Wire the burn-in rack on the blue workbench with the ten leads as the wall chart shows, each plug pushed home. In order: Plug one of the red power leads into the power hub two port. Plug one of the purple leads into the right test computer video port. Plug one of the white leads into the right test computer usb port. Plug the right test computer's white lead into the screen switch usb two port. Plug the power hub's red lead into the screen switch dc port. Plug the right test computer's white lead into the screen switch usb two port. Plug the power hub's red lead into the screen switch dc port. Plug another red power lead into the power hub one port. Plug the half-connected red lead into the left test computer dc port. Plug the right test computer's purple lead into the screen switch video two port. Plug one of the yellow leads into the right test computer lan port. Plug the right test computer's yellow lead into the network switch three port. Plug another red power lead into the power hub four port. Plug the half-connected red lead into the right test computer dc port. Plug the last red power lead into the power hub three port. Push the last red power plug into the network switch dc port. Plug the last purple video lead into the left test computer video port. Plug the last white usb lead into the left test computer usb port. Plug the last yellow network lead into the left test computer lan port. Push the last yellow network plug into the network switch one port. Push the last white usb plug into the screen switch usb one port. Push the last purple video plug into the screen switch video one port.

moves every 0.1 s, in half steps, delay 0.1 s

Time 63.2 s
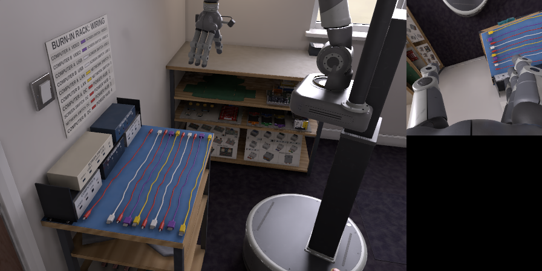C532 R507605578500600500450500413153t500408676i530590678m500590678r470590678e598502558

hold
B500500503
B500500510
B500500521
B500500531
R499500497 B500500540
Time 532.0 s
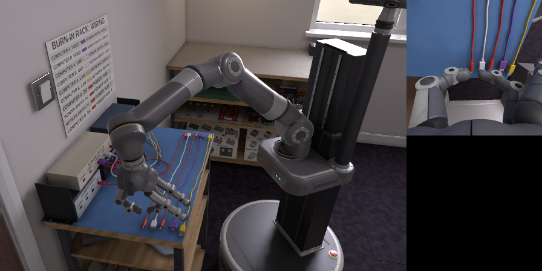C532 R461678425511599499599489489014t500480658i530624657m500517660r470625656e519592499

R501526534
R503534541500502500500
R503536535
R503536522
R501532509
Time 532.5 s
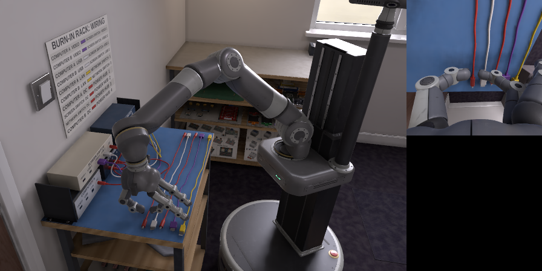C532 R462688434510599499599490489014t500480658i530624657m500517660r470625657e518591505

R501520503
hold
hold
hold
Rt500504501m500495500
hold
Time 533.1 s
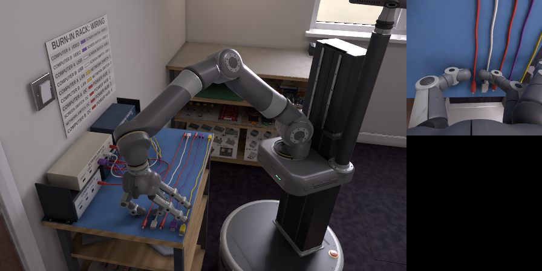C532 R462689434510600499599490489012t500481657i530624657m500517660r470625657e518591505

hold
Rt500503501m500495500
Rt500503501m500495500
Rt500503501m500495500
Rt500504500m500495500
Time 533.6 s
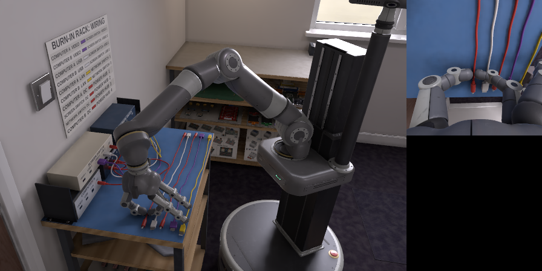C532 R462689434510600499599490489000t500485657i530624657m500509660r470625657e518591505

Rm500495500
Rt500504500m500495500
Rt500499500m500499499
Rt500502499i500499502m500495497r500498502
Rt500505498i500496503m500492496r500493506
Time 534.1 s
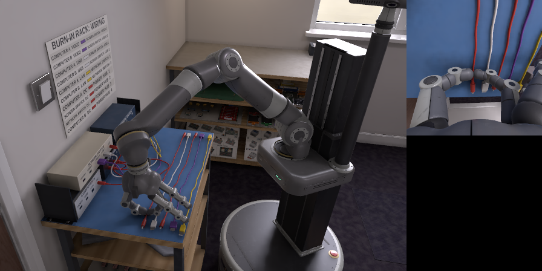C532 R462689434510600499599490489000t500486658i530625657m500507660r470625657e518591505

Rt500506498i500493506m500491495r500493506
Ri500492506r500492506
Ri500492506r500492506
R503494499i500492506r500492506
R503472499i500492505r500492506
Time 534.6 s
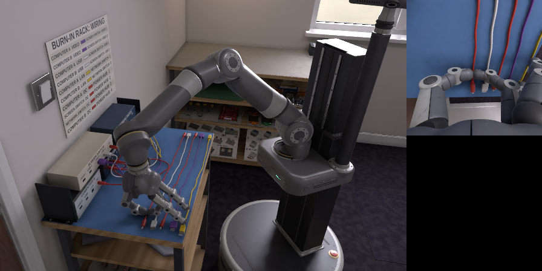C532 R462688434510599499599489489000t500486658i530614665m500507661r470615665e518591505

R494460485501504498500i500492505r500492505
R490464461499508496500t500505497i500492505m500492495r500492505
R487490445500508494500i500492505m500491495r500492505
R489516444i500492504r500492505
R490528453i500492504r500494503
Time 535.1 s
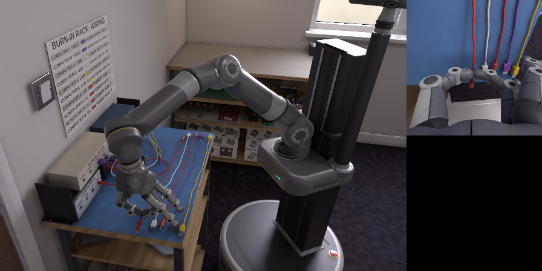C532 R460683424514599498598486484000t500486658i530601673m500507661r470602673e516597497

R493524464i500493503r500497501
R497512478r500498500
R499504491r500497501
Rr500496502
R498502499
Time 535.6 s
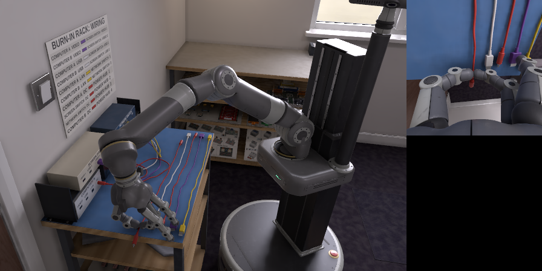C532 R459686419514599498598486484000t500486658i530597675m500507661r470596676e514601492

hold
hold
hold
Rt500503498i500503499m500496496r500508496
Rt500498499i500513494m500504498r500517491
Rt500494500i500523486m500510499r500528482
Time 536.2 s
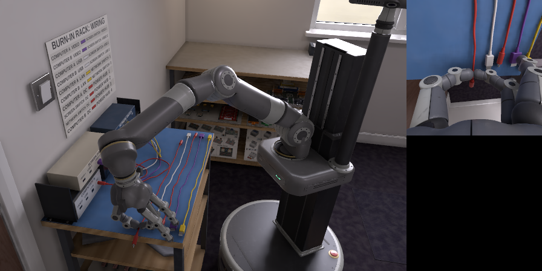C532 R459687418514599498598486484000t500486658i530602673m500508660r470602673e514601492

Ri500517489m500510500
Ri500514490r500511491
Rt500498500i500508493r500505496
Rm500501500r500504496
R500496500i500502498r500504496
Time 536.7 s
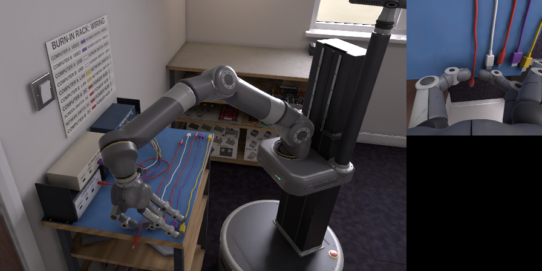C532 R459687418513599498598486484014t500481658i530622660m500518660r470623658e514601492

R501480498r500502498
R500462494499500502500
R496454473501500511500i500504496
R490458453503500518500
R494470449503500518500
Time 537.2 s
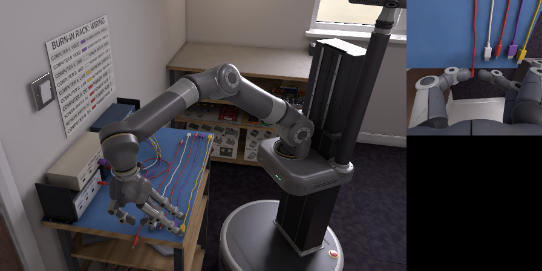C532 R457677413506600499599494484014t500480658i530622660m500518660r470625656e517599488

R496480463504500514500i500503497
R496488482i500503497
R498498493
hold
Ri500503497
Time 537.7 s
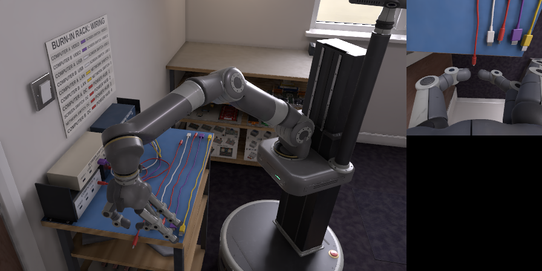C532 R456675408500600501599500484014t500480658i530621660m500518660r470625656e519599483

Ri500505496
Rt500492508m500508507
Rt500472519m500531519
Rt500445520i500501499m500550519
Rt500439511m500556510
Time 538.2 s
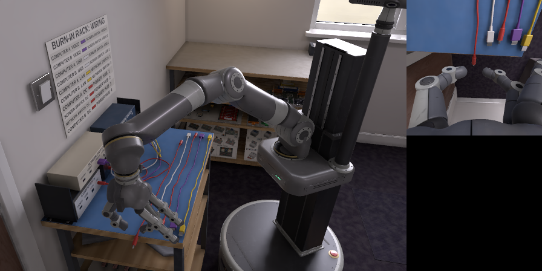C532 R456675408500600500599500484068t500456676i530625657m500547678r470625656e519599483

Rt500454501m500538501
Rt500473496m500525497
Rt500489496
hold
Rt500503499m500497500
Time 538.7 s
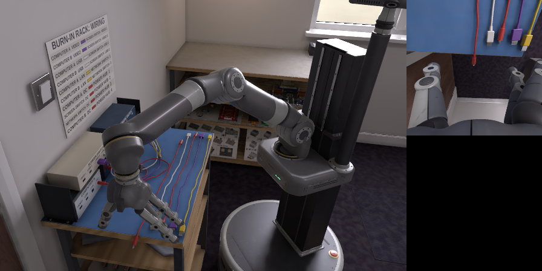C532 R456675408500600500599500484153t500409677i530625657m500591678r470625656e519599483

R499500502496500501500t500510499m500488500e495496515
R499502502493500502500t500511500e494492523
R498502506492500499500t500510499m500490499
R501502503492498499500t500508499m500490499
R499504504489498501500t500507500m500489500
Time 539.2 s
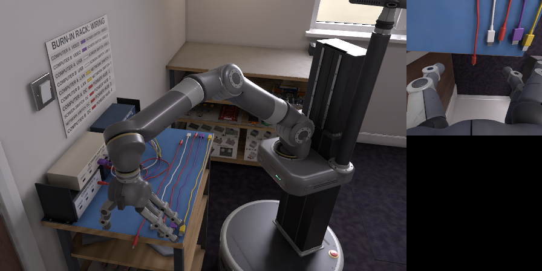C532 R456675408500600495599499485129t500422676i530625657m500574678r470625656e518597488

R501504504487498500500t500506500m500489500
R500504506485498499500t500507500m500488500
R500504506484498499500t500507500m500489500
R500504506483498501500t500508500m500488500
R499506508481498500500t500508500m500488500
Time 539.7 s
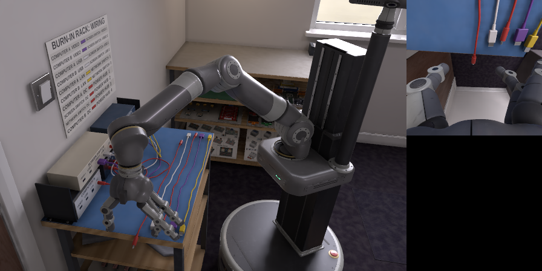C532 R456677409500598481599498487102t500432676i530625657m500557678r470625656e517594498

R500506506482498498500t500509500m500488500
R499504508482498498500t500509500m500488500
R500506506481498500500t500509500m500488500
R500506506481498500500t500509500m500488500
R500506506482498498500t500509500m500488500
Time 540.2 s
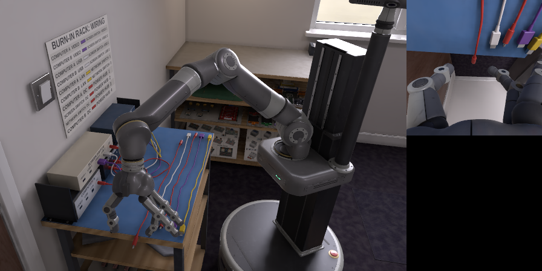C532 R456678410501594465599495489072t500444676i530625657m500539678r470625656e516593511

R500506506482498498500t500510500m500488500
R499506508481498500500t500511500m500487500
R500506506482498498500t500512500m500494500
R501506504484500499500t500512500m500494500
R501506504485500499500t500513500
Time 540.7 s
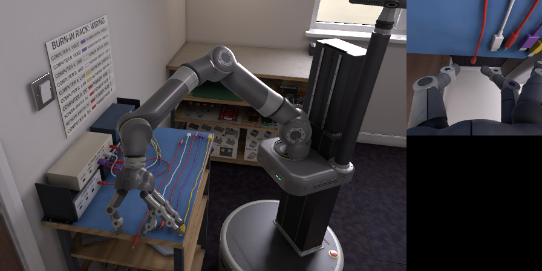C532 R456680412502586450599493491042t500459676i530625657m500524678r470625656e514595522

R501504504488498498500t500513500
R499504504490498499500t500513500
R499504504492500499500t500504499i500499501m500493498r500498501
R501500503492500499500t500512495i500495504m500480492r500493506
R499502502494500500500t500504499i500499500m500497499r500500501
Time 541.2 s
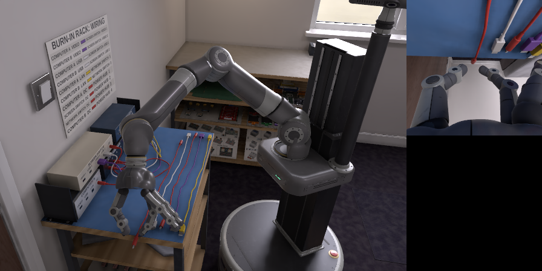C532 R456681412503581442599491493018t500474675i530623658m500514676r470623658e512598528

R499502502496500499500i500501499m500507502r500502498
Rt500499502
Rm500507502
hold
hold
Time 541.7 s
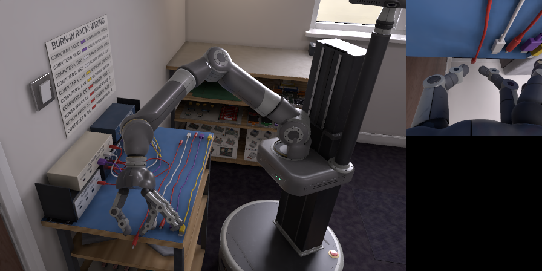C532 R456681412503580441599491493022t500476676i530625657m500521678r470624657e511599529

hold
R501514498502502501500
R501528496504506501500
R502532494506508502500
R504526495506506502500
R503518497
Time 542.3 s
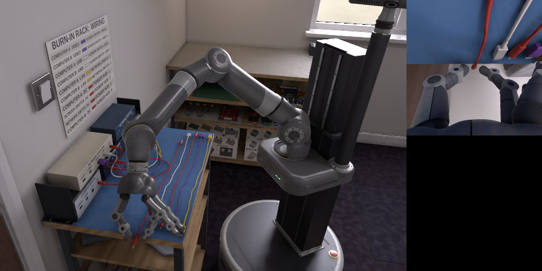C532 R456686412501582443599491488022t500476676i530628654m500521678r470624656e511598526

R503514499
R502512501i500495505
R502510501501502504500i500494506
Ri500493506
Ri500495505
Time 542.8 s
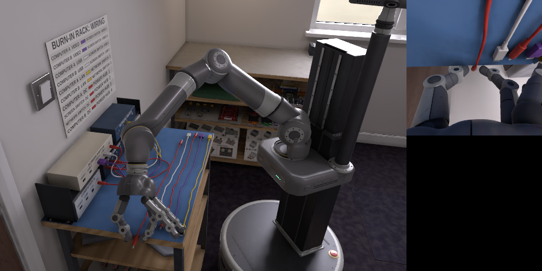C532 R456686411502583444599490488022t500476676i530628654m500521678r470624656e511599526

Ri500494505
Ri500491508
Ri500491508
R500508500i500490509
R500504500t500501500i500490509
Ri500489509
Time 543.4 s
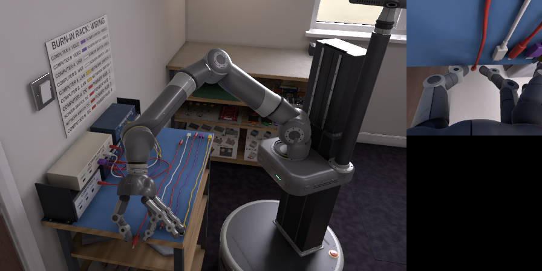C532 R457686411502583444599490488023t500476676i530627654m500521678r470624656e511599526

Ri500489509
Ri500489509
hold
Ri500489509
R497510497t500502499i500489510
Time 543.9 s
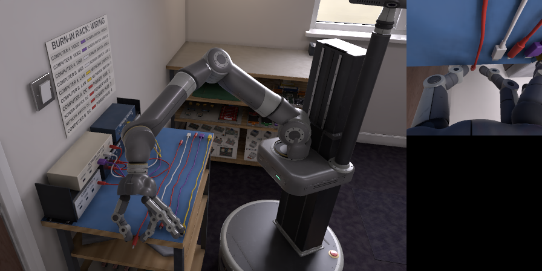C532 R457686411502583444599489488023t500476676i530626655m500521678r470624656e511598526

R496512492i500488510
R496512492
Ri500487511
Rt500499500
Ri500486511
Rt500501500i500490509m500498500
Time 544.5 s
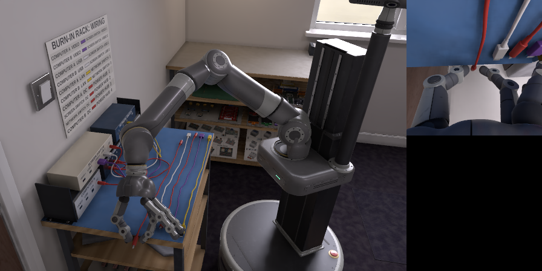C532 R457687411503583444599488488022t500476675i530627655m500521678r470624656e510600525

Rt500504500i500496504m500495500
Ri500497502
Rt500504500i500497503m500495500
Rt500504500m500495500
Rt500504500m500495500
Rt500504501m500495500
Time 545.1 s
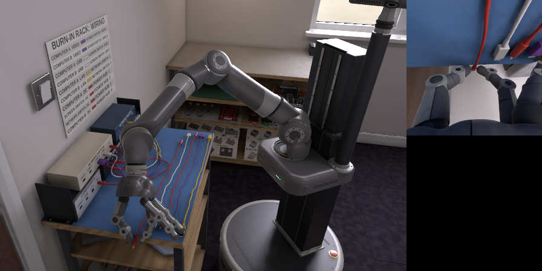C532 R456687410502583444599489488009t500482675i530629653m500514678r470624656e510599525

Rt500502499m500495498r500500501
Rt500516493i500493506m500474487r500498502
Rt500528484i500490509m500457471r500493506
Rt500534479i500492508m500451463r500490508
Ri500493507m500452465r500492506
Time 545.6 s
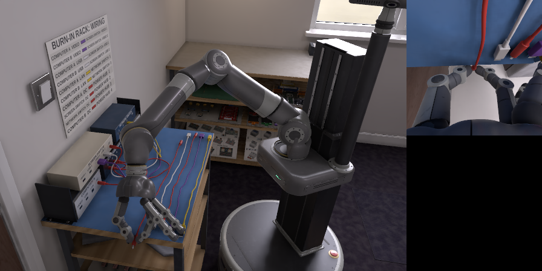C532 R456687410502583444599489488003t500484675i530628653m500511677r470617663e511599525

Ri500492507r500495503
Rt500533481i500490509m500451465r500498501
Ri500491508
Ri500498502r500509494
Ri500496504r500509494
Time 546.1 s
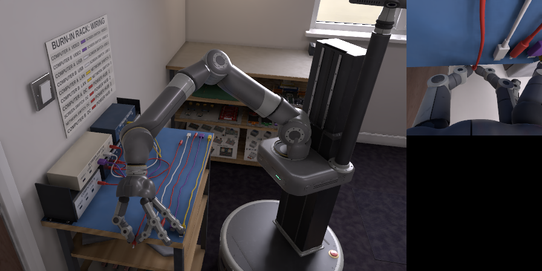C532 R456687410503583444599489488002t500485674i530628654m500511677r470604673e511599525

Ri500494505r500508494
Ri500495505r500509493
Ri500495504r500513490
Ri500492507r500513489
Ri500497503
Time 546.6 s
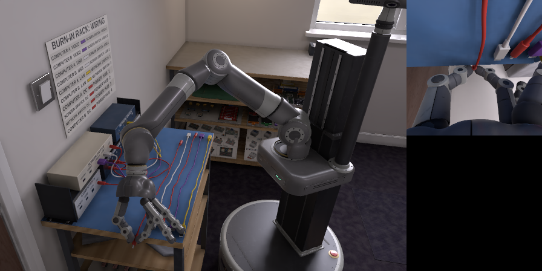C532 R456687410502583444599489488002t500485674i530628653m500511677r470621660e511599525

Ri500504496
hold
hold
Ri500498502
hold
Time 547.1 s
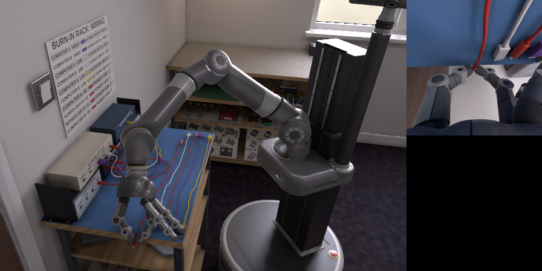C532 R456687410501583444599490487002t500485674i530631650m500511677r470623658e511599525

hold
R500506500i500499501
R500496500501500504500
R501474503503500505500i500501499
R501446503504500508500i500497503
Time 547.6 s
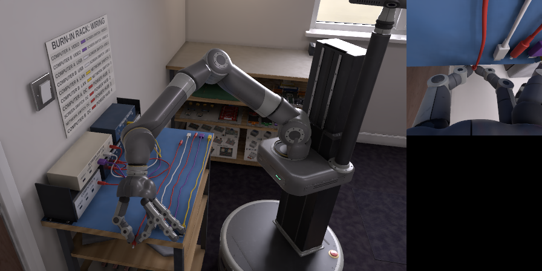C532 R456686410501583445599490487002t500485674i530629652m500511677r470623658e512597524

R500420506504498506500i500497503
R499410516506500502500
R497408541506502500500
R498420571506512500500
R501452597503534499500
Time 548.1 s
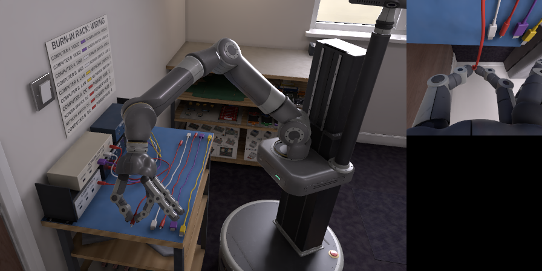C532 R456664417497586449599494485002t500485674i530625656m500511677r470623658e523585528

R505482611501552498500
R508496616501560498500
R510500617501562498500
R510500617499562497500
R508500616499562497500
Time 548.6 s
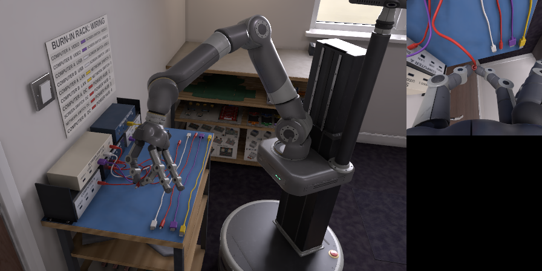C532 R457660449473586457578493438002t500485674i530625656m500511677r470623658e553566535

R508502614501562498500
R509500613501562498500
R508500614501562498500
R504502615500562500500
R500504614501560504500
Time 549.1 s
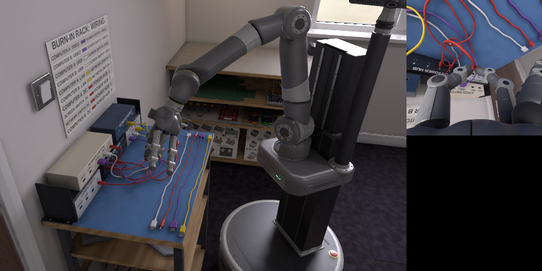C532 R459660484452586481522490403002t500485674i530625656m500511677r470623658e578558520

R494506599500550506500
R489508564501530511500i500501499
R485510533502512513500
R483510520502506513500
R483512520502506513500
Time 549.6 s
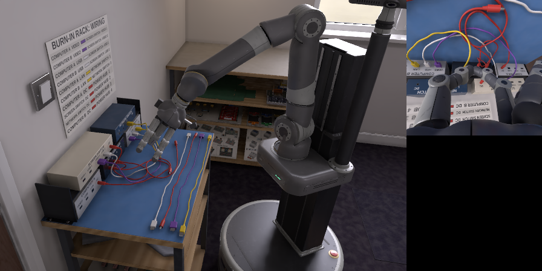C532 R456662501442581494497490401000t500489673i530625657m500505674r470624658e581558517

R482512522502504513500
R482510522502504513500
R483508520502504513500
R488508511501502511500
R492506506500502506500
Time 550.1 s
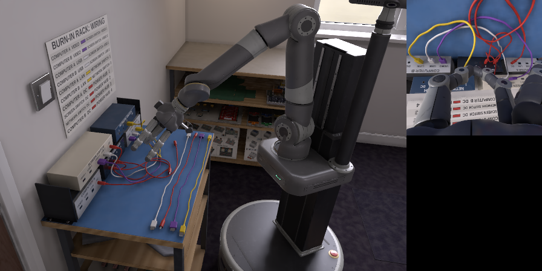C532 R450665506432573497494491401000t500489673i530625657m500505674r470624658e578558521

R492506504501502504500
R492506504501500504500
R492506506501500504500
R492506506501502504500
R492508504501502504500
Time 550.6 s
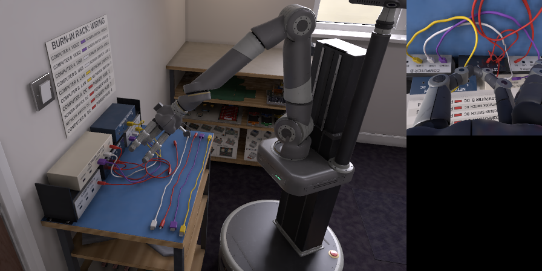C532 R448667507429571498494491401000t500489673i530625657m500505674r470624658e575559522

R494508504501500504500
R493508508501500504500
R492506506500500506500e489502503
R491506503500500506500e489502503
R491506501500500506500
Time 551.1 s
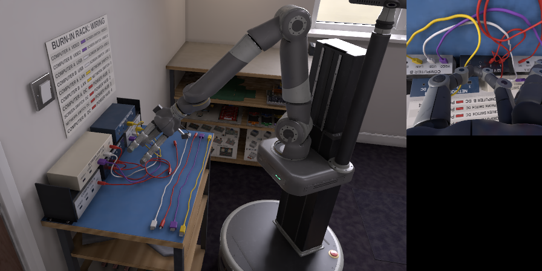C532 R446669509426567498494491401000t500489673i530625657m500505674r470624658e572559523

R492508506501502504500
R492506506501502504500
R484514503503500505500
R471532505503500505500
R466542506503500505500
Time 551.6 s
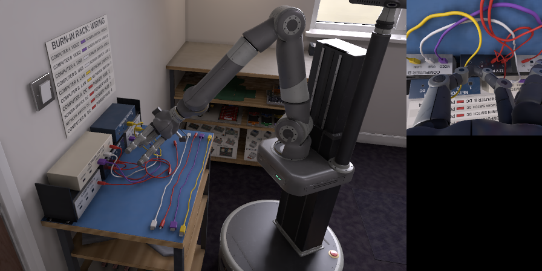C532 R443672510424564500494492400000t500489673i530625657m500505674r470624658e564562528

R471540505503500505500
R482526503503500505500
R492512499
hold
hold
